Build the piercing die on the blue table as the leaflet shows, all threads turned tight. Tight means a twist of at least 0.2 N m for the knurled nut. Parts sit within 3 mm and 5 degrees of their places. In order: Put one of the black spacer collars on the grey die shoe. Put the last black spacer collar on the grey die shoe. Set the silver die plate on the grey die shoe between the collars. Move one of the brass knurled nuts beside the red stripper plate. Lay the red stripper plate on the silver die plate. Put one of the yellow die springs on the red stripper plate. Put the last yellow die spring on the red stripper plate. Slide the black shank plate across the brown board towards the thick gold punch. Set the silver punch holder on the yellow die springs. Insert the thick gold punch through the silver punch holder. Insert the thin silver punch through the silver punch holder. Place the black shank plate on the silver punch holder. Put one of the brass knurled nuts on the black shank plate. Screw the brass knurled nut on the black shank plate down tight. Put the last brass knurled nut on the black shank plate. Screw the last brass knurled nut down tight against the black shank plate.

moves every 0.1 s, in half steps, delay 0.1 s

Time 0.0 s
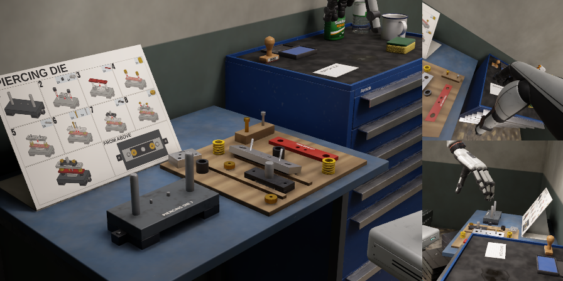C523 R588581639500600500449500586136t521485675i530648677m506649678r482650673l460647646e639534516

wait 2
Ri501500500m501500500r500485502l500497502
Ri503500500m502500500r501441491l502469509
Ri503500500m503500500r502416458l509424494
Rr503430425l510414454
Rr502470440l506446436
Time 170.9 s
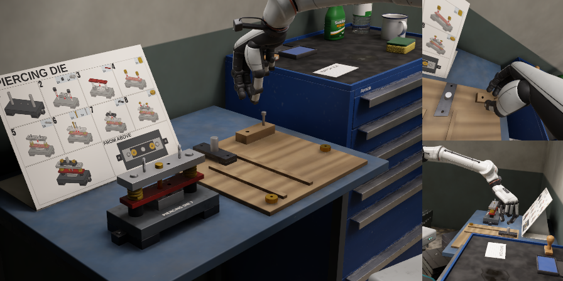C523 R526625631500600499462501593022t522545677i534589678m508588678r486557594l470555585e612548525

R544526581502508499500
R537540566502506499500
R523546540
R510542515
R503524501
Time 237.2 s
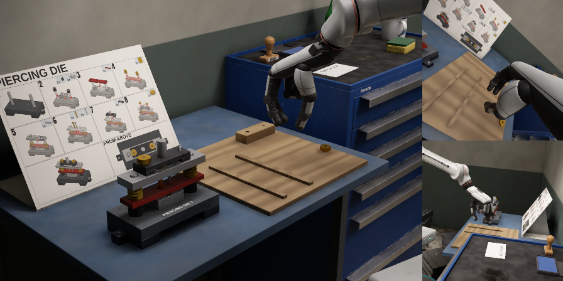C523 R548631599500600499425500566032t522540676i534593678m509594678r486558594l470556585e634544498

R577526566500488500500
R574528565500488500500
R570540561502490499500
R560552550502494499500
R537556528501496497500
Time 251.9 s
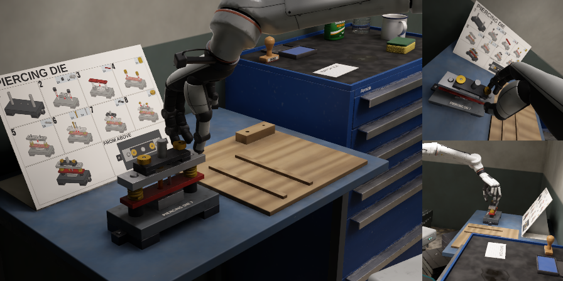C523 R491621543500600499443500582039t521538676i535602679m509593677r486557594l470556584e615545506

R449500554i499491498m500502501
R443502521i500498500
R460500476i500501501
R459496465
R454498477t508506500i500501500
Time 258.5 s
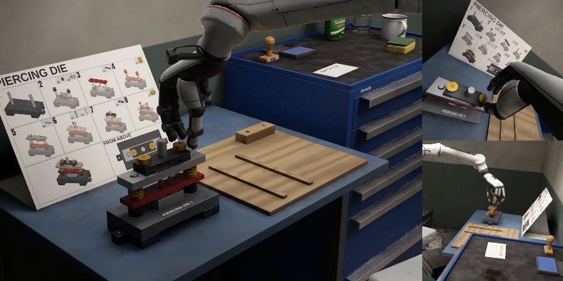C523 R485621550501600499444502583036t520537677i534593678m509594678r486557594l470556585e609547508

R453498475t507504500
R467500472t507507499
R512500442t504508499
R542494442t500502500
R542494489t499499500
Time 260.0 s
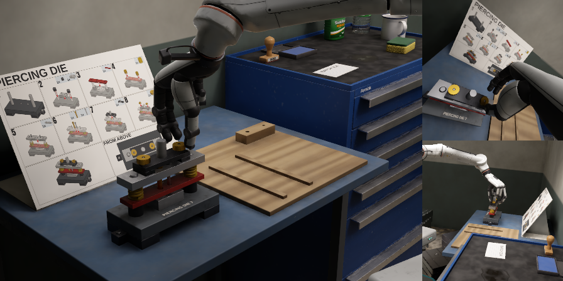C523 R483621548501600499443502582038t516535676i533593678m509595678r486557594l470556585e607547508

R469500471t507507500
R514500441t504507500
R542494442t500501500
R543494487
R536500526
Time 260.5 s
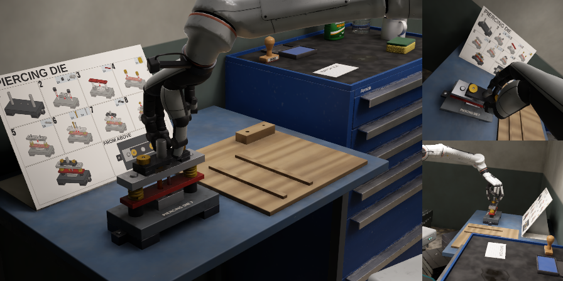C523 R479621537501600499444501583035t523539677i533595678m509595678r486557594l470556584e607547506

R545502535t499499500m499493498
R551500528m499491497
R550500519i500498500m500493498
R522502529i499493499m500499500
R470502551i498489499m500502501
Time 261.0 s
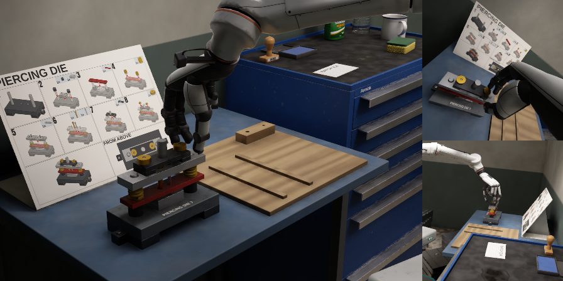C523 R489621543499600499443500582039t522538677i535603679m509594677r486557594l470556585e616545506

R443502541i499495499
R454502495i500499500
R463496468i500502500
R453496475t506504500
R466500470t508507499
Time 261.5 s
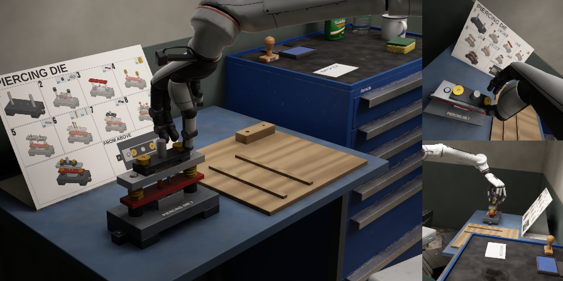C523 R481621546501600499444502583041t515532677i533594678m509595678r486557594l470556585e605547508

R511500440t504507499
R542494442t500501500
R543494491
R539500527t498499500
R544504533m499495499
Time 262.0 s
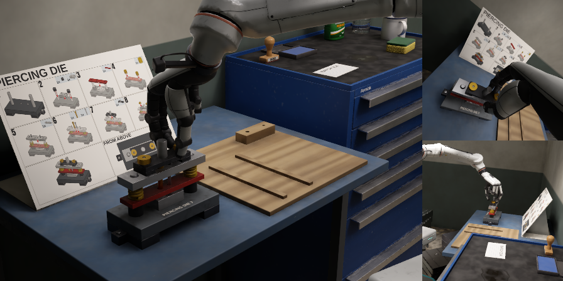C523 R482620537499600500443500582038t522538677i533595678m510600679r486557594l470556584e608546505

R552504527m499492498
R550500519i500498500m499493498
R523502531m500499499
R469502552i499490498m500501500
R443502541
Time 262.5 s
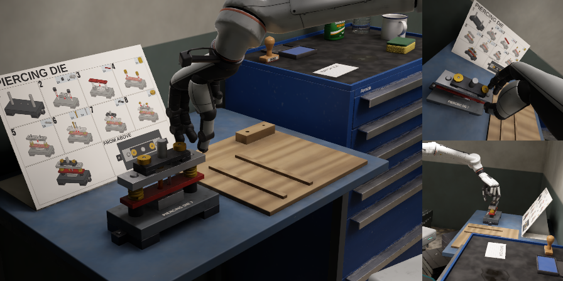C523 R491621545499600499444500583036t521538676i534598679m509593677r486557594l470556584e616545506

R454502495i500499500m500501501
R463498468i500501500
R452498473t508503500
R468500469t510506500i500501500
R511502440t506507500
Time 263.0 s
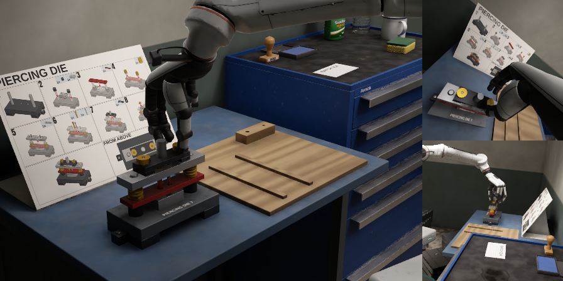C523 R480621545501600499444501583041t516532677i534594678m509595678r486557594l470556584e603548508

R542494442t500501500
R544494489
R539500527
R544502533m499494498
R551500528t499500500m499491497
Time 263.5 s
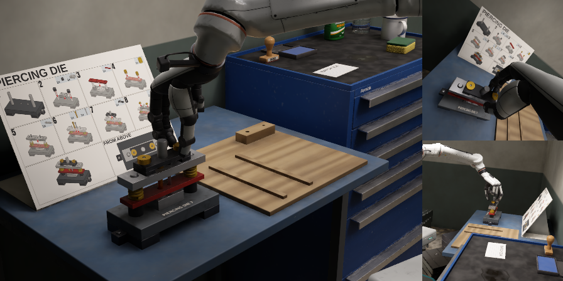C523 R484621539500600500443500582039t522538677i534595678m510602680r486557594l470556584e610546506

R550498519m499492497
R532502522501494497500i498493499m500498499
R493502531501478497500i498490499m500501501
R465500520499466498500i499491498m500503501
R459498490500464500500i500497499m500502501
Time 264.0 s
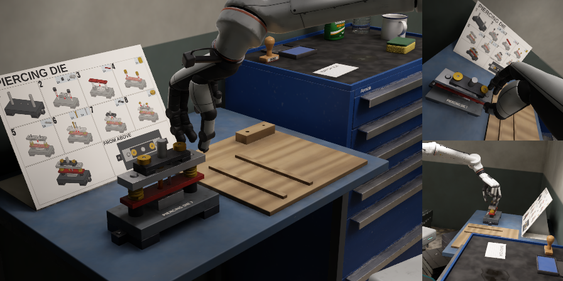C523 R491621546500600500437500578035t521538677i533595678m509593677r486557594l470556585e617545506

R471498475501472502500i500501500
R488496486i500503501
R499498498
R503498501
hold
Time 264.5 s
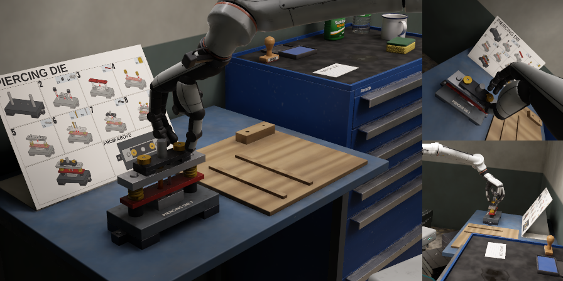C523 R484621543501600500423501564035t521538677i533594678m509595678r486557594l470556584e613545507

R503498501498494501500t500505500i500495500m500495500
R503500501500486500500
R503500501500480500500t500505500i500495500m500495500
R502500499500478500500t500504500i500495500m500495500
R503500501498482501500t500504500i500495500m500495500
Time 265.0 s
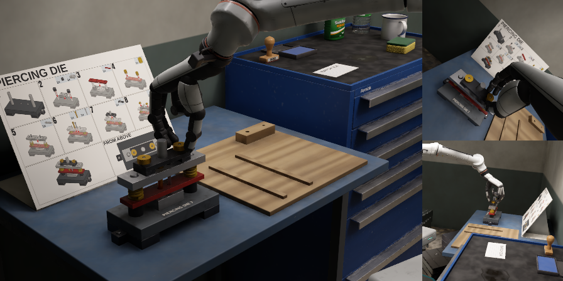C523 R484621543501600500417501556026t522543677i533590678m509590678r486557594l470556584e614545507

R503500501498486501500t500504500i500495500m500495500
R503500501501492502500t499500500i500495500m500495500
Rt500499500i500494500m500499500
Rt500508498i500497499m500497498r500500499
Rt502521494i499493497m500492496r500500496l500500497
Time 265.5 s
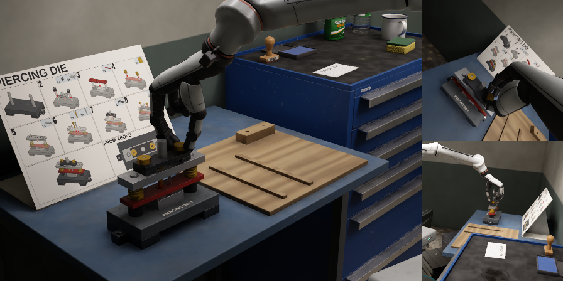C523 R484621543500600500412500547018t521544677i534583679m509585679r486557594l470556584e615545508

R503502501500508500500t503533488i498488494m499486493l501500496
R503500501500526500500t503534487i497486494m499485493r500500496l501501496
R502500499500544500500i497485495m499484493r500500496l501501496
R501500502500560500500t505532488r500500496
R501500502501570497500t508532488i497486495r500501496l500501497
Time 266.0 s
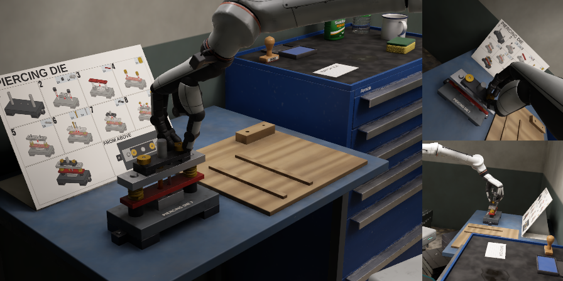C523 R484622543500600499422500562013t518549676i534582677m508585678r486557589l470556580e614545507

R503500501501578497500r500501496l500501497
R504500503501580497500
R504500503503574496500t513532488m499481491r499501496l500501497
R505500502503556496500
R505500502501532497500t516532488r499501497l500501497
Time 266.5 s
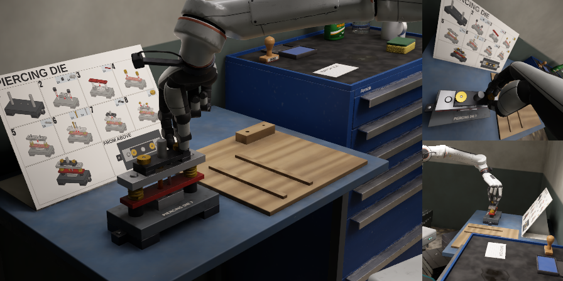C523 R483622543499600499473501596013t514549676i534580677m509586679r486558584l470558576e599549506

R508500503
Rt507530488i497490496m499478490r500502498l500501499
hold
hold
R510500502499522498500
